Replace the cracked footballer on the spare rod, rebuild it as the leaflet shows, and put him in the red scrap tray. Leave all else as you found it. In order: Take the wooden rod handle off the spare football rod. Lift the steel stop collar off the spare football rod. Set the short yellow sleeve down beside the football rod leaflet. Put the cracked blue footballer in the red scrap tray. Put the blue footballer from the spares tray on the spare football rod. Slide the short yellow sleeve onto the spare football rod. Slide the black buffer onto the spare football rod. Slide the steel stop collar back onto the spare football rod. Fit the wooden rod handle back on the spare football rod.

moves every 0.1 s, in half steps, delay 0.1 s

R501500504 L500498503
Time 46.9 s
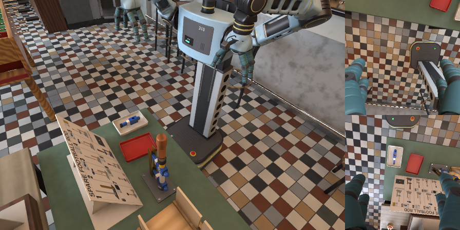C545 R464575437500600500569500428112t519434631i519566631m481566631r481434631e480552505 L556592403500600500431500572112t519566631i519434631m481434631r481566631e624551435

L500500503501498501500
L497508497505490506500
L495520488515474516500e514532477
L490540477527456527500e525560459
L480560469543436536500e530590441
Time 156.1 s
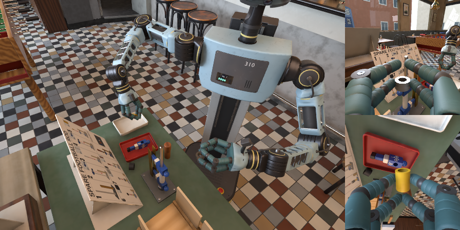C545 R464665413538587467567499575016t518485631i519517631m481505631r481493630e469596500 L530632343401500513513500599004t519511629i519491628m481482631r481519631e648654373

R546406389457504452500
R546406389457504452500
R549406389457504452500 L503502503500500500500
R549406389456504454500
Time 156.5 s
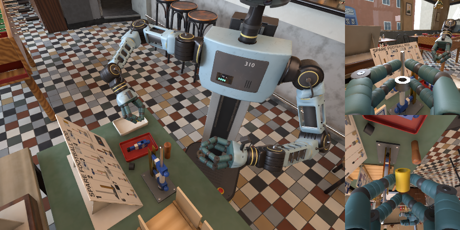C545 R471650395556566450567499574016t518485631i519517631m481505631r481493630e464600494 L531634345401500511511500599004t519511629i519491628m481482631r481519631e650654375

R549406389456504454500
R546406389456504454500
R546406389456504454500
R547408388456506454500
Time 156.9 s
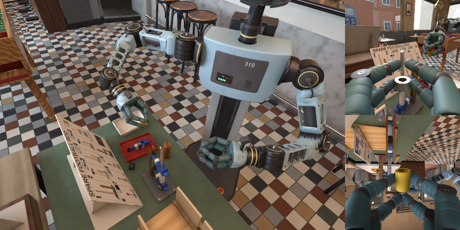C545 R479635378568537437568499573016t518485631i519517631m481505631r481493630e458600486 L531634345401500511511500599004t519511629i519491628m481482631r481519631e650654376

R549412389459506454500
R550422394463506458500
R554436398468504464500
R557460408476504476500i500488496
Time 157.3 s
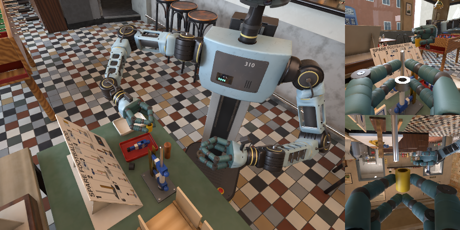C545 R486622361573508432569499573016t518485631i519517631m481505631r481493630e452599473 L531634345401500511511500599004t519511629i519491628m481482631r481519631e650654376

R559484423487504485500
R551506443493504493500
R539520462e490496450
R522520480e492496467 L503498503
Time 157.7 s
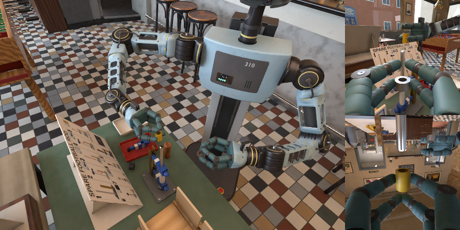C545 R494621350572499431569499572016t518485631i519517631m481505631r481493630e450598462 L531634345401500511511500599004t519511629i519491628m481482631r481519631e650654376

hold
R506506497
hold
hold
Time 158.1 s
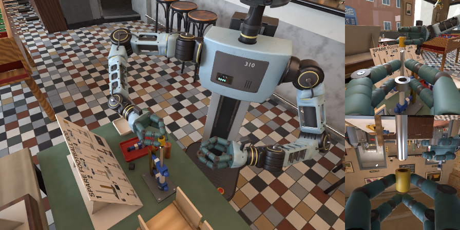C545 R495623349571499430570498571016t518485631i519517631m481505631r481493630e450597459 L531634345401500511511500599004t519511629i519491628m481482631r481519631e650654376

hold
hold
hold
L504500499
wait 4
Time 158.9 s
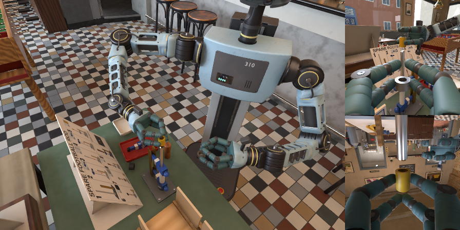C545 R495623349571499430570498571016t518485631i519517631m481505631r481493630e450597459 L531635345401500511511500599004t519511629i519491628m481482631r481519631e650654376

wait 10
R503508500
R503516500
R503524500
R501526501
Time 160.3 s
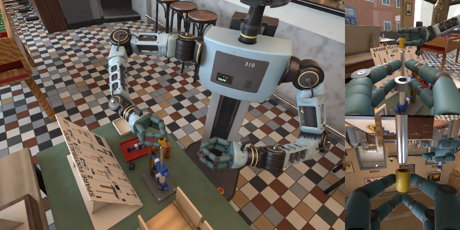C545 R495625349571499430570498572016t518485631i519517631m481505631r481493630e450598459 L531635345401500511511500599004t519511629i519491628m481482631r481519631e650654376

R501524501
R501520501
hold
hold
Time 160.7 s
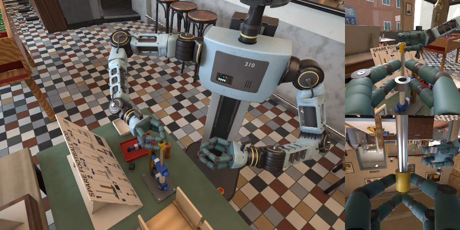C545 R495628349571499430570498571016t518485631i519517631m481505631r481493630e450598458 L531635345401500511511500599004t519511629i519491628m481482631r481519631e650654376

hold
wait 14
R503500500
hold
hold
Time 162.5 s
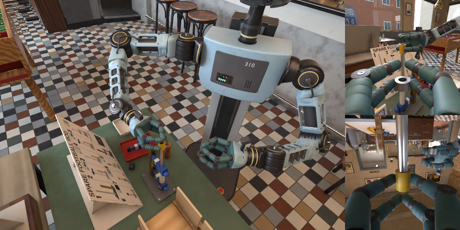C545 R495629349571499430570498571016t518485631i519517631m481505631r481493630e450599457 L531635345401500511511500599004t519511629i519491628m481482631r481519631e650654376

hold
hold
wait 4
R503508503
R503518503
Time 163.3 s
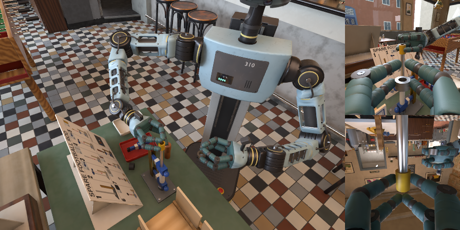C545 R495629349571499430570498571016t518485631i519517631m481505631r481493630e450599457 L531635345401500511511500599004t519511629i519491628m481482631r481519631e650654376

R503520500507498507500
R506518497516496518500
R510508496532492536500
R513504494545490551500
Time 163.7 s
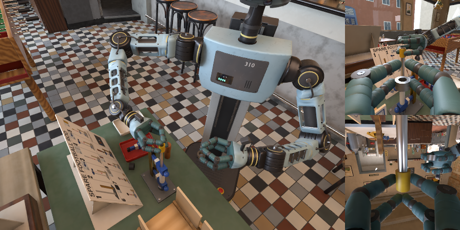C545 R496632349573509432568498573016t518485631i519517631m481505631r481493630e449597457 L531635345401500511511500599004t519511629i519491628m481482631r481519631e650654376

R515504489555488564500e502440466
R515510489558488571500e504434451
R512528489554488570500e508442428
R508546490548488562500e510454421
